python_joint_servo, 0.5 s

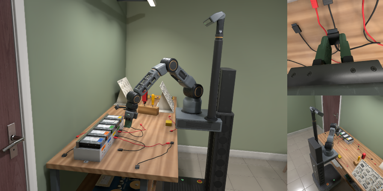R joints -40 45 87 -10 40 49, 489 335 118, 17 -1 -99, -3 -100 0, 20. Torso joints 548. Base. Camera 217 1671 598, 13 -97 -20, -99 -14 3
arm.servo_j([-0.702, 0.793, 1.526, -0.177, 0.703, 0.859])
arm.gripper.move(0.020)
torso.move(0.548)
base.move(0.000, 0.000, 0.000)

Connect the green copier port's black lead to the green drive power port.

arm.servo_j([-0.663, 0.919, 1.348, -0.157, 0.746, 0.786])
arm.gripper.move(0.000)
